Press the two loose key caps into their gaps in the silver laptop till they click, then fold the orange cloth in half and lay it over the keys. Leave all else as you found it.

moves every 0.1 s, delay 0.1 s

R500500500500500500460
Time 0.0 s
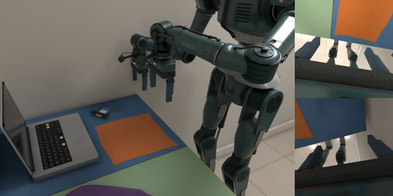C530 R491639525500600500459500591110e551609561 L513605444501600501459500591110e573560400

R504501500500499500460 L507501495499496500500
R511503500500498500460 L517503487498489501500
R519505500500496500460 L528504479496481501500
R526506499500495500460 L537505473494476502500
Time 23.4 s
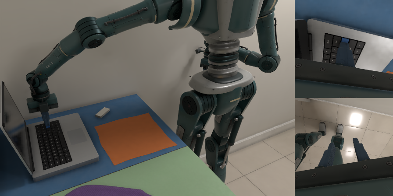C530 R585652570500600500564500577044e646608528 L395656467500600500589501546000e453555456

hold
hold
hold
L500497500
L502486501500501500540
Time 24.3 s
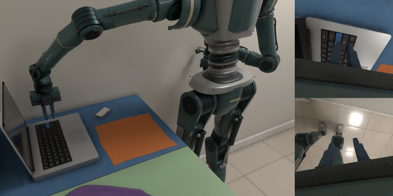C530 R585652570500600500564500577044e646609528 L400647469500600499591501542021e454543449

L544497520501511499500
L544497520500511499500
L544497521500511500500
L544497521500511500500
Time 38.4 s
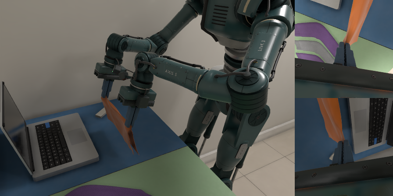C530 R456621460473595484418469451002e512589533 L485621413473595484582531549002e557566375

B532511527
B515506513
hold
hold
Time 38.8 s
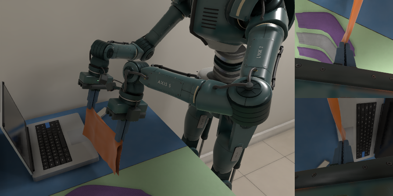C530 R449622443475595483422469446002e496589518 L480621398475595483578531554002e555566364

hold
hold
hold
hold
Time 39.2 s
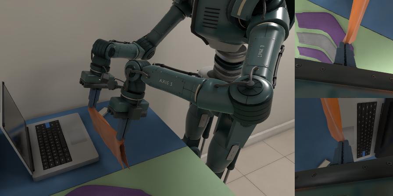C530 R449621445475595482422469446002e497589518 L481621399474595482578531554002e555566364

hold
hold
hold
hold
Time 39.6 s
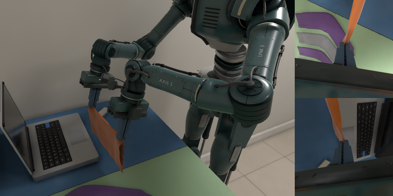C530 R449621445475595482422469446002e497589518 L481620399474595482578531554002e555566364

R488500504498501503500 L487500503498501503500
R475501508497502506500 L472501506497502506500
R463502512495502508500 L458502509495502508500
R456502513494503510500 L450501510494503510500
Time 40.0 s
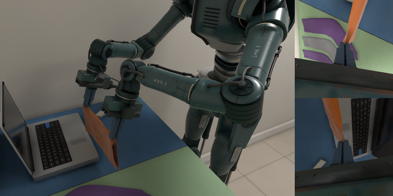C530 R442622447469593480423463448002e496589520 L473621401469593480577537551002e551567366

R452501515493504511500 L447501512493504511500
R451500515493504512500 L447501512493504512500
R452500515494503512500 L447500511493504512500
R452501515494503511500 L446500511494504511500
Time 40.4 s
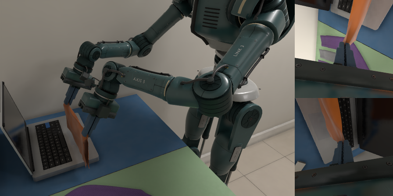C530 R422622453454584473427446457002e493588525 L450622406454584473573553543002e539569377

R451501515493504511500 L446501512494503511500
R452500515493504512500 L447500512493503512500
R455500512494503512500 L451500509493503512500
R460501507494502511500 L457501504494503511500
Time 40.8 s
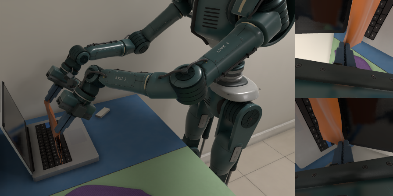C530 R401623459439573469435432466002e490585527 L426622411440573468565568534002e527570392

R465501498494501511500 L464502497494502511500
R472504492495501510500 L471504492495501511500
R483511493497501507500 L483511492497501507500
R494519496 L495520496
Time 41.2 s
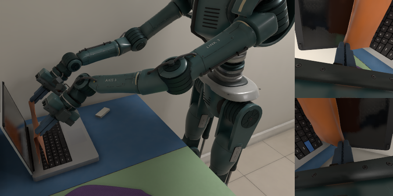C530 R387625458429561464446421473002e488579521 L412624409429561464554580527002e520570405

R505525501501500498500 L505525501501500498500
R513527506503500493500 L513527506503499493500
R519529509505500489500 L519528509505499490500e502504501
R522530511506500487500 L522530510506500488500
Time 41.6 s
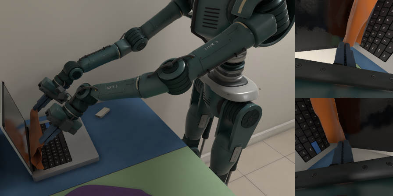C530 R390635460432565466442424471002e488578517 L415634411432565466558576529002e520573410

R524529511506500487500 L523530510507500486500
R523527511506500487500 L523528511507500486500
R521523511506500488500 L522523511506500488500
R519519509506500489500 L520519510505500489500
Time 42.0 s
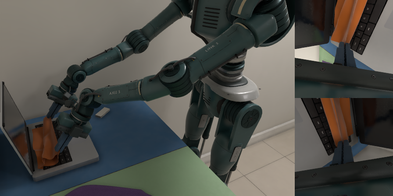C530 R400647464446580473429440465002e490581518 L425647415446580473572560536002e521575410

R518516509505500490500 L518516508504500490500
R516513508504500491500 L515513507504500492500
R510508505 L510508505503500495500
R503503502501500498500
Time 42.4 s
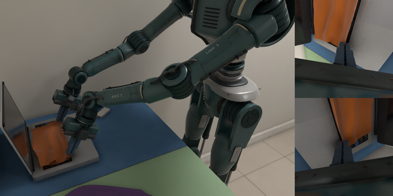C530 R407654468457588479421452461002e490582519 L432653419457588479579548539002e523577411

hold
hold
R500500500
R500500500500500500520 L500500500500500500520
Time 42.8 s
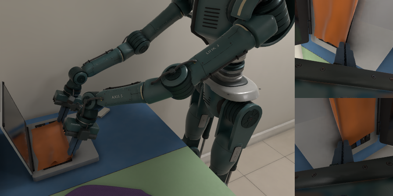C530 R408654468458588479421453461002e490582518 L432653419458588479579547539002e523577411

hold
hold
hold
hold
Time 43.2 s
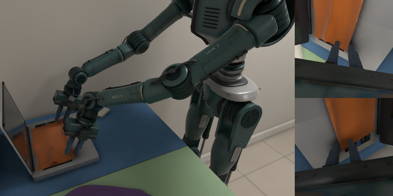C530 R408654468458588479421453461022e490582518 L432653419458588479579547539022e523577411

hold
R501497500 L500498500
R504490501 L503490502
R507482502500500500522 L506481502500500500522
R508472499 L508472498
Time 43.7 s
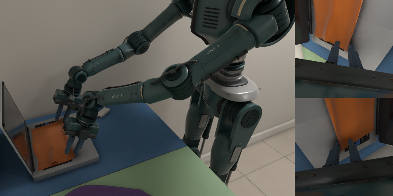C530 R408652468458588479421453461022e491583521 L433651419458588479579547539022e523577409

R508465496 L508465494
R509457492 L507457492
R508455491 L507454491e503483473
R506462492 L506461492
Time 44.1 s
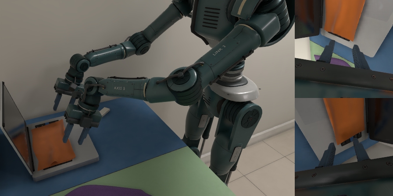C530 R412637467458588479421453461044e491586528 L436637418458588479579547539044e526574397

R505473494 L505473494
R502487497 L502487497
hold
hold
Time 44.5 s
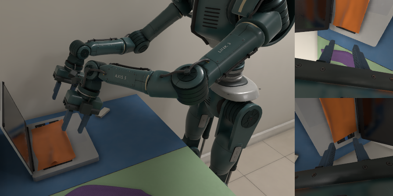C530 R414625464458588479421453461044e490584528 L438624415458588479579547539044e527570390

hold
hold
hold
hold
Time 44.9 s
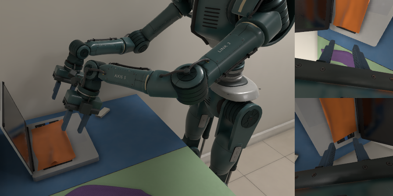C530 R414625464458588479421453461044e490584528 L438624415458588479579547539044e527570390

hold
hold
hold
hold
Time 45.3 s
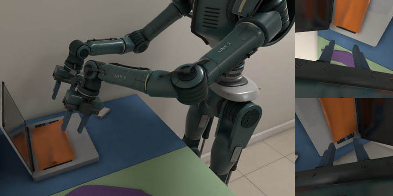C530 R414625464458588479421453461044e490584528 L438624415458588479579547539044e527570390

done
